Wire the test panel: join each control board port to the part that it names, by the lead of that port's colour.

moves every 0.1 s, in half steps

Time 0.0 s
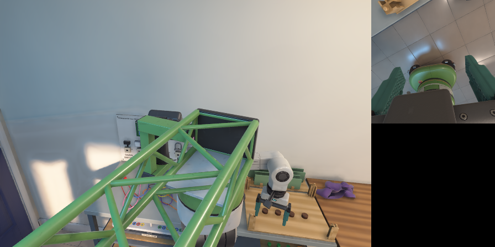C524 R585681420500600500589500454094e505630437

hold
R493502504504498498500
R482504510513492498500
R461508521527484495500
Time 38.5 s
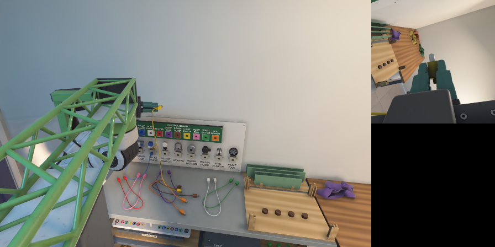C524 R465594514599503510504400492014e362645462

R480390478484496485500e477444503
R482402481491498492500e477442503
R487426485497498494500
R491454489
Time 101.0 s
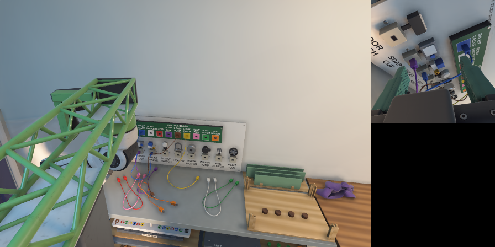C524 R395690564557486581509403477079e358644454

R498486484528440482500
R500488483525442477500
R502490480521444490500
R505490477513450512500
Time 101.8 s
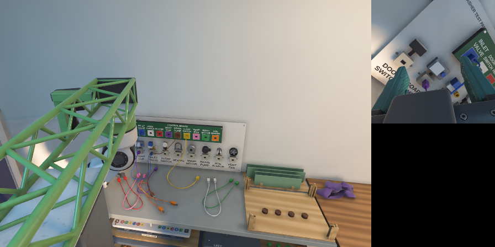C524 R396686557518486597551416479079e373672422

R505498491468518566500
R505500491469516565500
R504498490472510562500
R505498486475502559500
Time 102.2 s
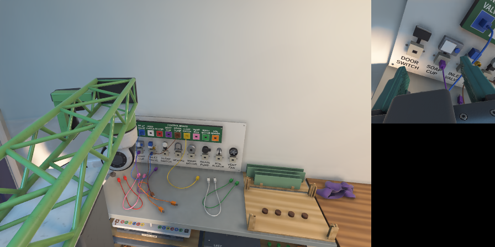C524 R397686555525518595583445488079e357650425

R509498481479490554500
R513498477483480550500
R516498474483476550500
R515500473480476547500
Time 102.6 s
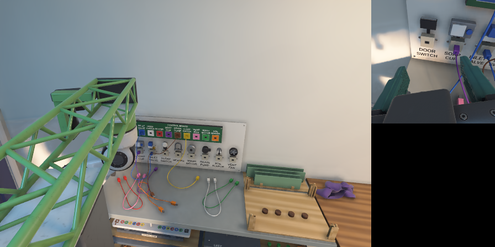C524 R400686550502536593598479506079e360654421

R516500468477478545500e519532524
R519502466471480542500
R523506461466482539500
R528510455460488534500
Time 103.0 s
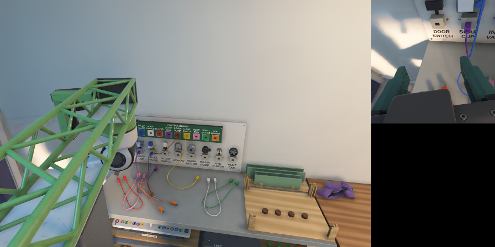C524 R404686543477552582597511519079e362659429

R534514447452500521500
R535516442447514510500
R530516451446528504500
R522512465446538504500
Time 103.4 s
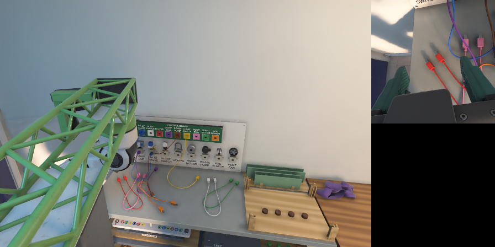C524 R411689532481577561597524499079e359651441

R515510478446544507500
R511508483449548507500
R512510481460552495500
R513510477471554481500
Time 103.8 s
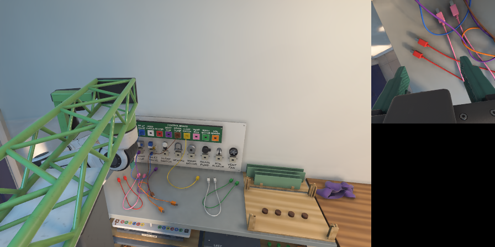C524 R414691527499593537589518457079e354637450

R512510478474556484500
R511508483474560492500
R514510483481560493500
R513512477491556486500
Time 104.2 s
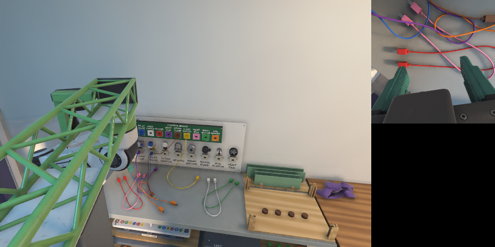C524 R416693523518597518563503423079e353632449

R515518473504546476500
R518522473513534471500
R518522475513520477500
R516518483510510487500
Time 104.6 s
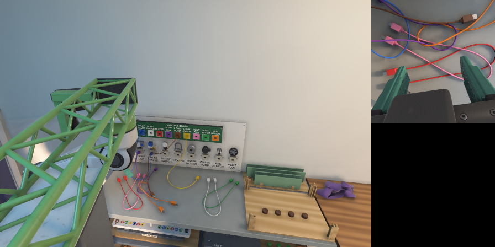C524 R420698518538590519545500411079e354641437

R511510491504504493500
R503504497
hold
hold
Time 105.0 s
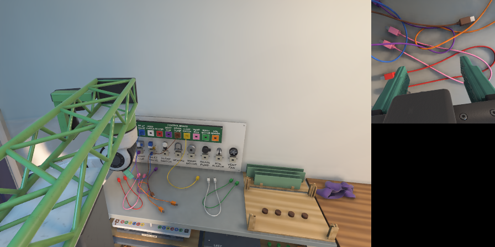C524 R420699517540589520544500410079e354644435

R504486496500506503460e493484507
R510474493502516504460e491474516
R522474488502536507460e492470534
R538480483502552510500e497472552
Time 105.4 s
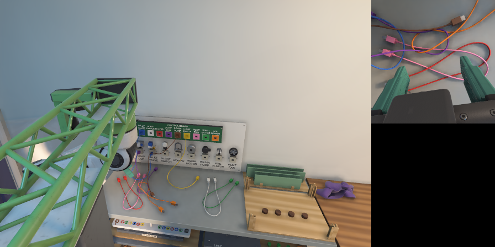C524 R424695515540591513527502404077e353639439

R550492482502562513500e503474572
R555502480503566514460e509480578
R556514481503566514466e518486583
R556522481503566514500e525488587
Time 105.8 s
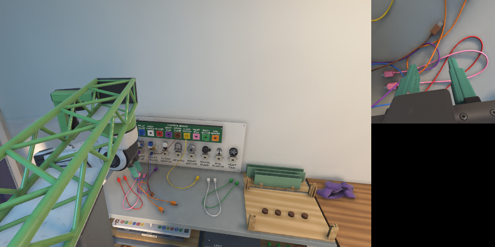C524 R435696511533595498479505402041e355635455

R553530484502566513500e531492587
R549534486502566513500
R545538487503566511500
R544542489502566510500
